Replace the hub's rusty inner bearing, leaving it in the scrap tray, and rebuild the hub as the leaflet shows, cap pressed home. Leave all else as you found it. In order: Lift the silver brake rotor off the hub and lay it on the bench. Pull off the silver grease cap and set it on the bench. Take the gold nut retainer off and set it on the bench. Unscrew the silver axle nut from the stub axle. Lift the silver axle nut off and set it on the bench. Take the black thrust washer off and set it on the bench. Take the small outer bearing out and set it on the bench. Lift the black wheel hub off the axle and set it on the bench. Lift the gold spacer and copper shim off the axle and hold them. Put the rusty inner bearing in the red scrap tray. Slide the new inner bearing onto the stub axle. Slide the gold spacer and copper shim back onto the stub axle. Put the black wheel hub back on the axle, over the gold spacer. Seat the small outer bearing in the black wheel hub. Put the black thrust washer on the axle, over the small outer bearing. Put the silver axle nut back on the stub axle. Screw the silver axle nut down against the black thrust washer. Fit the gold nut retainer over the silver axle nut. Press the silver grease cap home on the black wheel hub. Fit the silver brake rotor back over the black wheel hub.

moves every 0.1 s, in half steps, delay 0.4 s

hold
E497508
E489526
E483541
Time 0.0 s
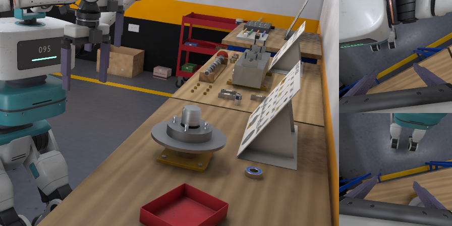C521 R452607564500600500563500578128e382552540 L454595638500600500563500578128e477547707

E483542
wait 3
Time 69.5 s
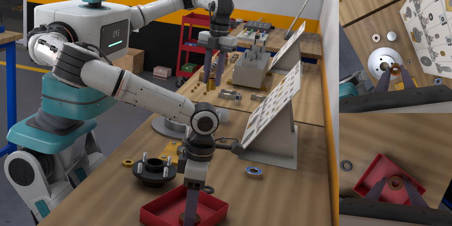C521 R531660481500600500485500401070e459571486 L552616631500600500585500447034e528551703

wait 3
R498452501
R502412506499500498503
R523422532499498496500
R546460562500496494500
R562484583500494494500e545484527
R563494586499496492500e551486531
R563498588499496492500
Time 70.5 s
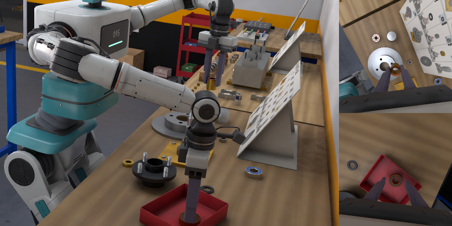C521 R531651482501600500485500401070e457567485 L552616631500600500585500447034e528551703

R563502586499494492500
R565506586499494492500
R565506588499496490500
R565506588499496490500
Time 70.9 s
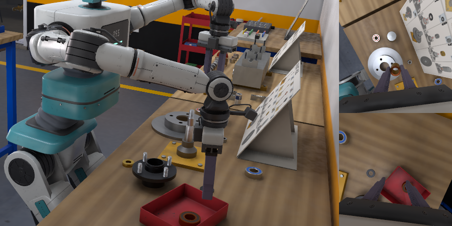C521 R543645498506600499488500401073e465563490 L552616631500600500585500447034e528551703

R563506588501494491500
R565508588501494491500
R563510586499496490500
R565510586499496490500
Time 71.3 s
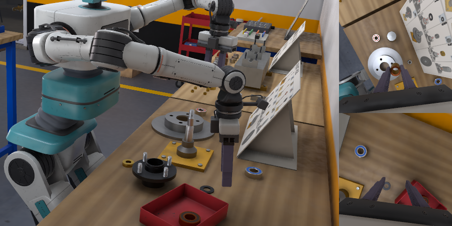C521 R559646519513599498492499400073e481564502 L552616631500600500585500447034e528551703

R562510585501496489500
R554510573501496491500
R543510557500496494500
R523506532
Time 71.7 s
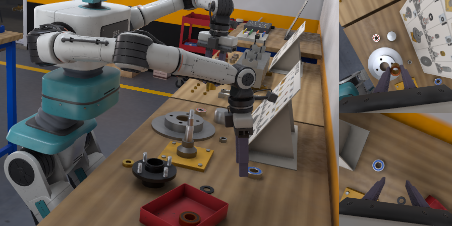C521 R573648538519598499496500400073e492568516 L552616631500600500585500447034e528551703

R508502510
hold
hold
R499526498499500498500
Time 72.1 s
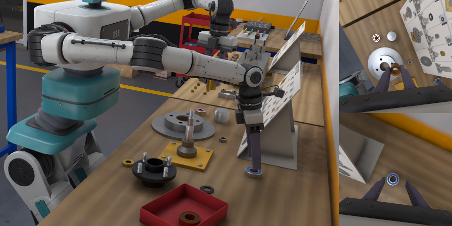C521 R583650552523597500498500400073e497571527 L552616631500600500585500447034e528551703

R497550499e503516501
R497548499
R500530500500500500464
R498516501
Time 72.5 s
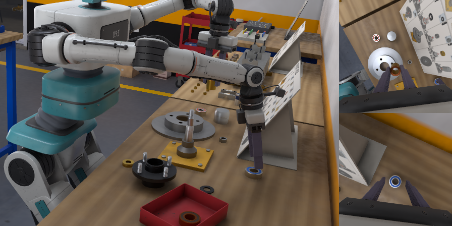C521 R584651553524597500499500400073e498573528 L552616631500600500585500447034e528551703

R500508500
hold
hold
hold
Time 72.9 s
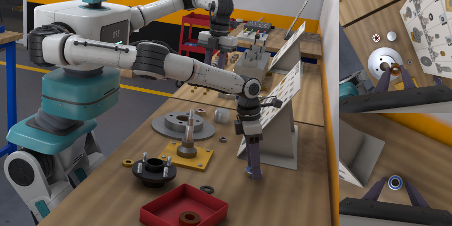C521 R583660553524597499499500400073e498576529 L552616631500600500585500447034e528551703

hold
hold
hold
R500486500500500500490
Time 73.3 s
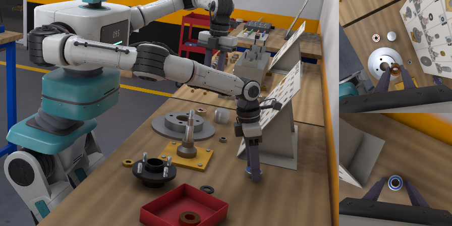C521 R583660553524597499499500400065e498576529 L552616631500600500585500447034e528551703

R498470501500500500490
R494438502500500500490
R487412504
R474400511
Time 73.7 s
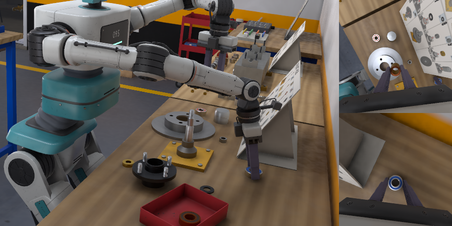C521 R583660553524597499499500400051e498576529 L552616631500600500585500447034e528551703

R461404515
R446414520
R433422527
R424432532
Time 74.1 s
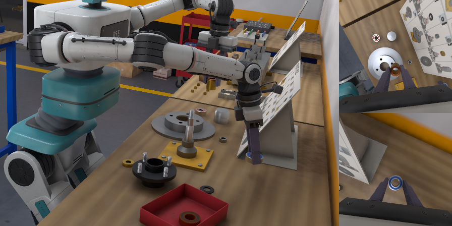C521 R581645554524597499499500400051e497569526 L552616631500600500585500447034e528551703

R416444532
R410456534
R407464538e461456479
R403474539e463458483
